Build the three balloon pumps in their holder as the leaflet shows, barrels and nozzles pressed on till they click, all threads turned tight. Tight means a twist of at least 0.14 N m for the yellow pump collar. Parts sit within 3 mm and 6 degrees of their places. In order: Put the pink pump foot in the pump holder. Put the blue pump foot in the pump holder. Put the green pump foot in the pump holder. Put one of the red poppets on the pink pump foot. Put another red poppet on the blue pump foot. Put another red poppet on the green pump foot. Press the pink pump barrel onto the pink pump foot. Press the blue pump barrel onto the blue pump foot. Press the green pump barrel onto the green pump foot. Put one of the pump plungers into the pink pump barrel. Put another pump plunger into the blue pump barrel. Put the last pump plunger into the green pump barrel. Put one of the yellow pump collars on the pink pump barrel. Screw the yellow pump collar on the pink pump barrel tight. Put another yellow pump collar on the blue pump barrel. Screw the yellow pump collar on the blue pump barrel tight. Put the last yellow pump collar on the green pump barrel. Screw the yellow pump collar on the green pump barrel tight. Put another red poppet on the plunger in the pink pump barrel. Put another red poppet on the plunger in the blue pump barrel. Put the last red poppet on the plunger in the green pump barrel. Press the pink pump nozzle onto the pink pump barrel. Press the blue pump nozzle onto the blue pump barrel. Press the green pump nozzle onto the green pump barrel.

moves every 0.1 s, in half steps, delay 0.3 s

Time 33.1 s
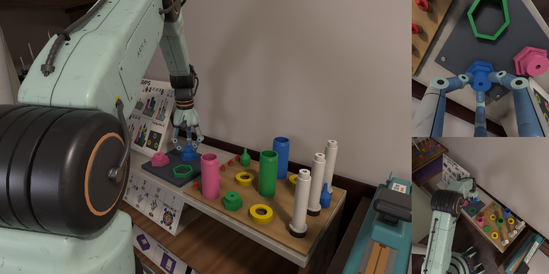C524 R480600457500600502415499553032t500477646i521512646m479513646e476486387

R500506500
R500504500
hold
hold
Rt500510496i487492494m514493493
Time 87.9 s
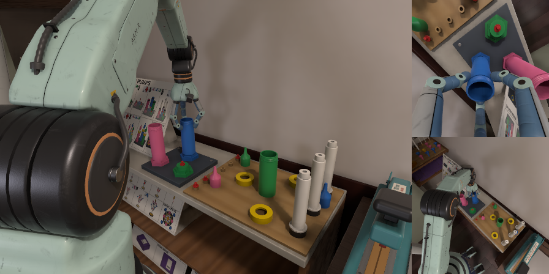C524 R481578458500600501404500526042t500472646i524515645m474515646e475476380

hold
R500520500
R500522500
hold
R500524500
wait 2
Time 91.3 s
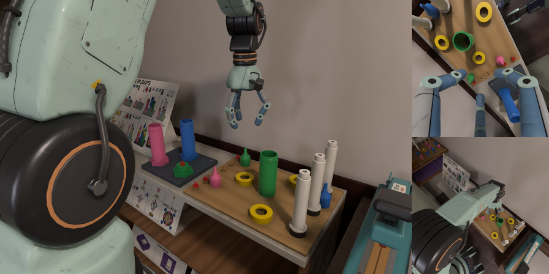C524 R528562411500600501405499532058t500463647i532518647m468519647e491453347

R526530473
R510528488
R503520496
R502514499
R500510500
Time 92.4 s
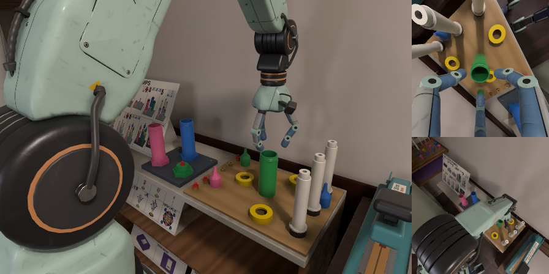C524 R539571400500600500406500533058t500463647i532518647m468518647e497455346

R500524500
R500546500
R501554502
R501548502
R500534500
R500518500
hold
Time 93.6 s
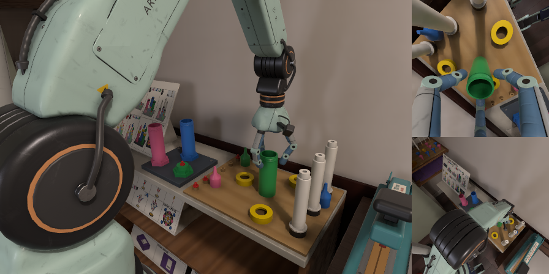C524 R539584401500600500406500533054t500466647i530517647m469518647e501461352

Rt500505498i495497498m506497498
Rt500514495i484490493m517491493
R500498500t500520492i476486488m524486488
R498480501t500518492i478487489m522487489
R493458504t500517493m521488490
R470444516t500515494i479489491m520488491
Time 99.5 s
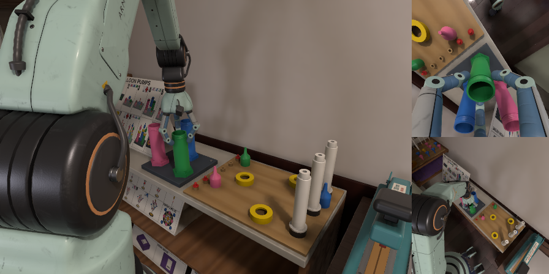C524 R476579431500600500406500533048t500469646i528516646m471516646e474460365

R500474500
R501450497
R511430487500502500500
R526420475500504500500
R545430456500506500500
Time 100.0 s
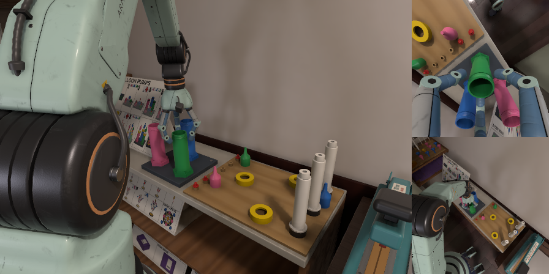C524 R477574430500600500406500533059t500463647i532519647m468519646e474457362

R562448441500508500500t500505500i496497500m505497500
R570466432498510501500m509495500
R575478427497512499500t500506500i496497500m504498500
R575488427499512498500t500505500i496498500m504498500
R575494427499512498500t500505500i496498500m503498500
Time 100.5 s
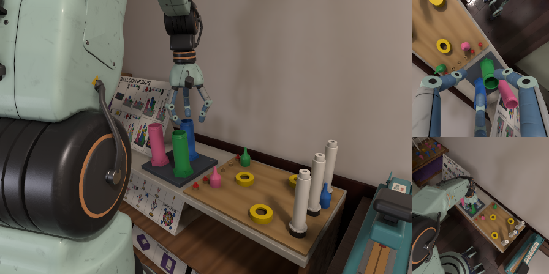C524 R490557418499600501408499539051t500466647i529517647m471516647e477448345

R576498424497512499500t500503499i497498499m504498499
R576498424497510499500t500511496i487492495m514492495
R575498427499510498500t500504499i496497499m504498499
R575498427499512498500t500508497i490494496m509494496
R577498426497512499500t500495503i505503503m493504503
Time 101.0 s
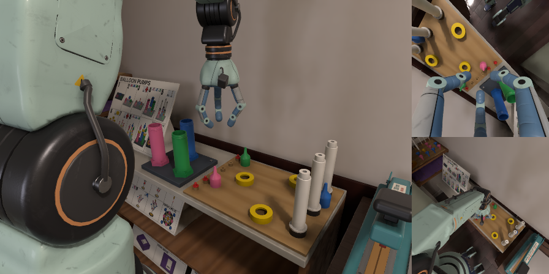C524 R509555399500600501413499549039t500473646i525514646m477513646e479444334

R577500426497512499500t500495502
R577502426499512498500
R575504427499510498500m497502501
R574508430499510498500
R567514438499510498500
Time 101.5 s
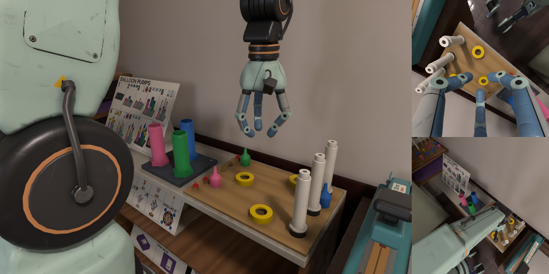C524 R532555377500600501419499559036t500474646i522513647m477513647e482442325

R548522454497508499500
R529526474
R511522490
R503518496
R500512500
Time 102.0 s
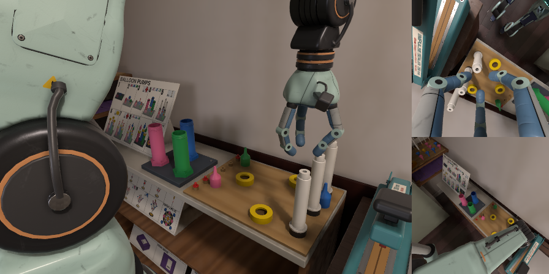C524 R546558362499600500424499565038t500473647i523513647m477514647e487444324

R501508502
hold
R500502500
hold
hold
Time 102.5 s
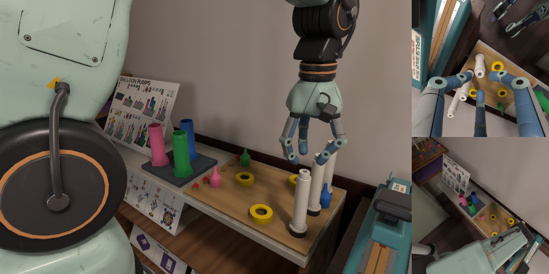C524 R547562362500600500424500564038t500473647i523513647m477514647e490445326

hold
R500522500502502499500
R500546500
R499556498
R500550500
R500534500
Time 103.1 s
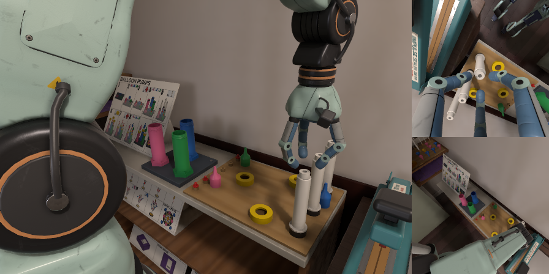C524 R547565362500600501424500565038t500473647i523513647m477514647e491445326

R500520500
hold
R500502500t500506500i495498500m505497500
Rt500510500m509495500
R500502500t500505500i495497500m505497500
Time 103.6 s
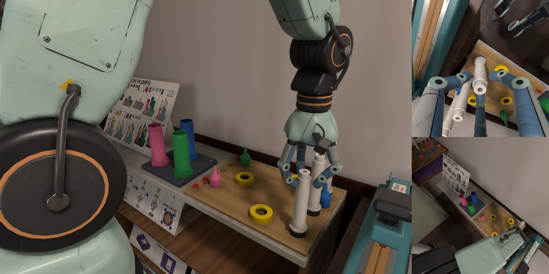C524 R547575362500600501424500565038t500473647i523513647m477514647e497449330

Rt500505500i495497500m505497500
Rt500504499i495497498m505497498
Rt500512494i486492492m515491492
Rt500519490i477487485m524486485
R500498500t500519490i477487485m524486484
R500480500t500519489i476486484m525486483
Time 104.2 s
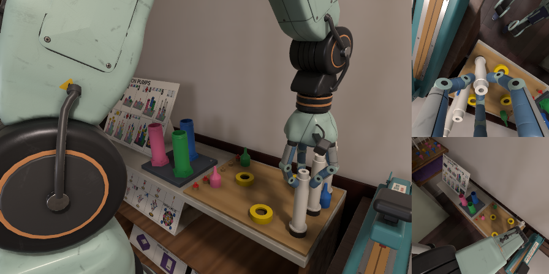C524 R547576362500600501424500565025t500481647i518511647m482510647e497449330

R496460502t500520489i476485484m526486483
R482440516
R466428534i475485484
R451432548
R440442558
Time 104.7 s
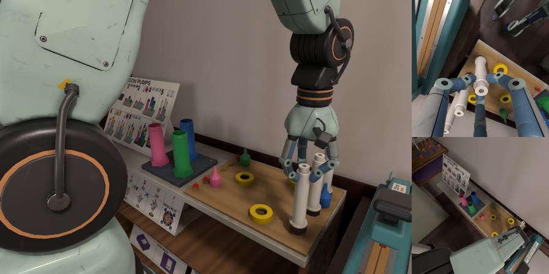C524 R546570362500600501424500565021t500483646i517510646m484509646e492446328

R432452565
R429460567
R430468568
R429472571
R427472572
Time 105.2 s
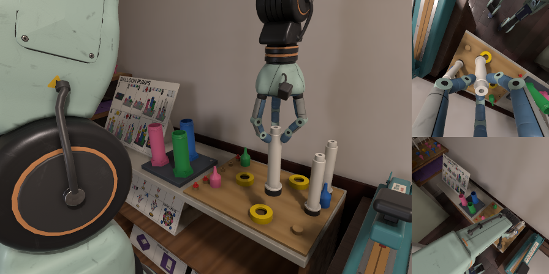C524 R531553377501600500424501565021t500483646i517510646m484509646e480442324

R426474570
R425474573
R427474572
R427474572499498503500
R426476570
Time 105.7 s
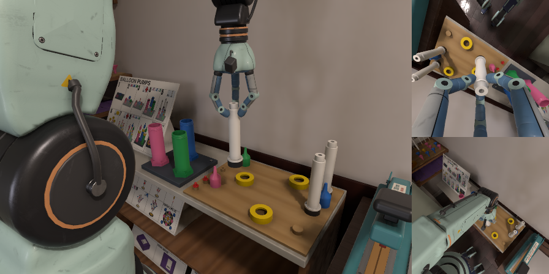C524 R513546394501600500424501565021t500483646i517510646m484509646e477442326

R426476570501500502500
R427474572
R429474571
R429476571
R426476570
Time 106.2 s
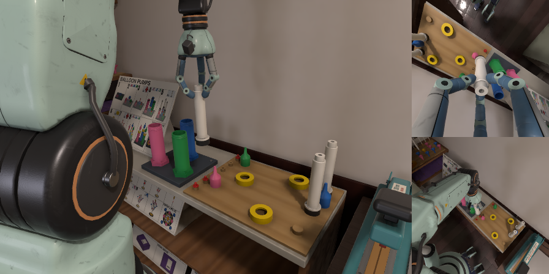C524 R490538416501600500424500565021t500483646i517510646m484509646e474444337

R426478570
R426482570
R427488572
R430498568
R437510560
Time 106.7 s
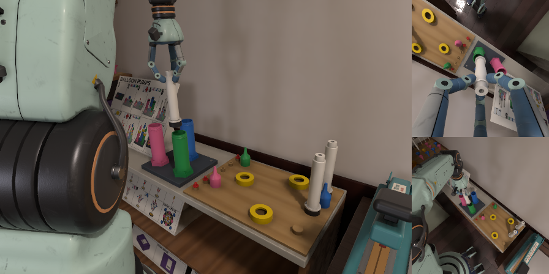C524 R470531435500600500424500565021t500483646i517510646m484509646e469450352

R458522540
R478528523
R493524508
R498518501
R500512500
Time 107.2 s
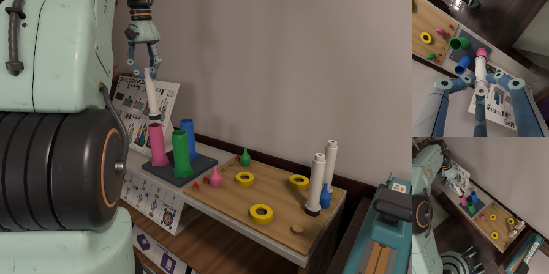C524 R454533450500600500424500565021t500483646i517510646m484509646e463458365

R500506500
hold
R502500499
hold
R500500500
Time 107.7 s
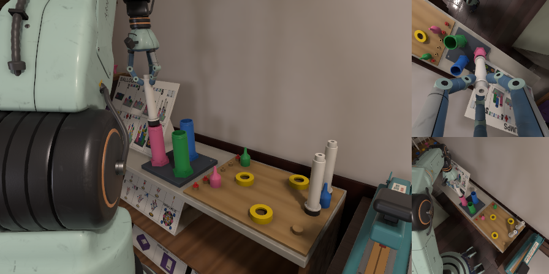C524 R454537451500600501424499565021t500483646i517510646m484509646e463459365

hold
hold
R501504502
R502506504
R501506502
R500506500
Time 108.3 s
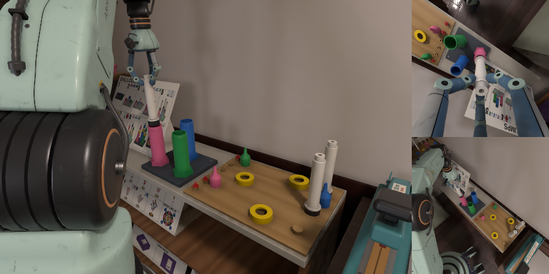C524 R454537451500600501424499565021t500483646i517510646m484509646e463459366

R500508500
R500508500
hold
R500502500
hold
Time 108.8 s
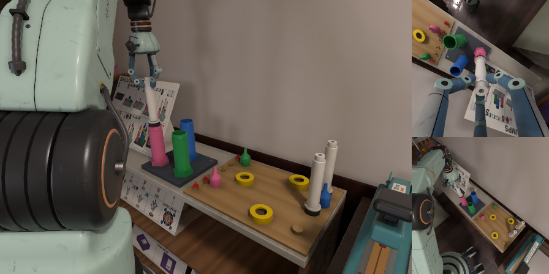C524 R454539451500600501424499565021t500483646i517510646m484509646e463459366

hold
R500512500
R500526500
R500546500
R500564500
R500572500
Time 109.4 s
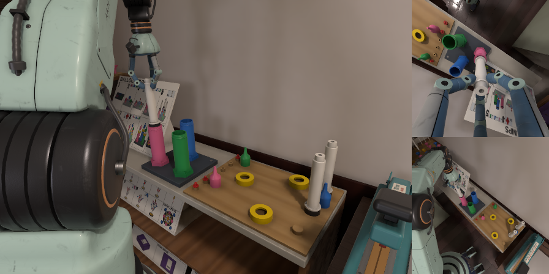C524 R454540451500600501424499565021t500483646i517510646m484509646e463460366

R500572500t500519490i476484484m527487483
R500562500
R500550500
R500536500
R500522500
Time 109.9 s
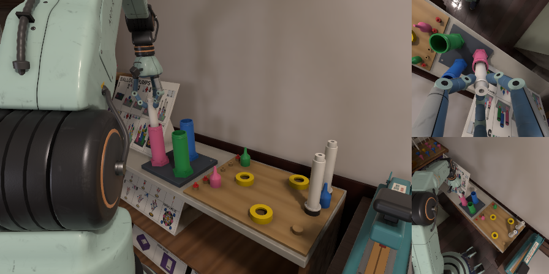C524 R454559451500600500424500565021t500483646i517510646m484509646e463464371

R500512500
R500506500
hold
hold
Rt500510495i486492493m514492493
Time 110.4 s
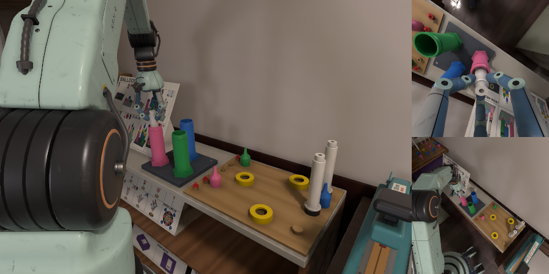C524 R454566451500600501424499565021t500483646i518510646m484509646e463466373

R500500500t500501500i499500500m501500500
Rt500498500i502501500m498501500
R500500500t500496500i503502500m497502500
Rt500493500i505503500m494503500
Rt500493500i505503500m494503500
Ri502502500m496502500
R500496500
R500474500
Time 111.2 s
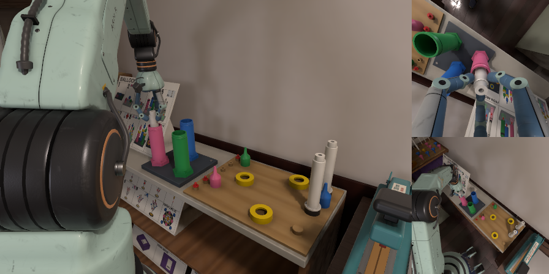C524 R454566451500600501424499565033t500476646i522513646m480512647e463466373

R504448498
R521434484
R543434471
R567450456
R581470444
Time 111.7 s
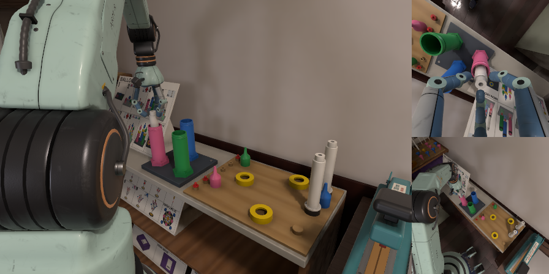C524 R455559451500600501424499565038t500473646i523514646m477513647e464462369

R588484440
R590492439
R592498438
R592502438
R590504439
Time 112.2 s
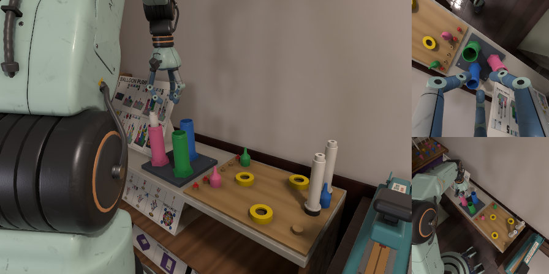C524 R475549437499600501424499565038t500473646i523514646m477513647e473452355

R590504439
R592504438
R592502438
R590504439
R589504438
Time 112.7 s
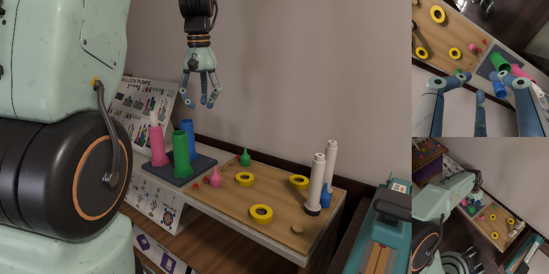C524 R498549422499600501424499565038t500473646i523514646m477513647e479449346

R590504439
R592504438
R592504438
R592506438
R590508439
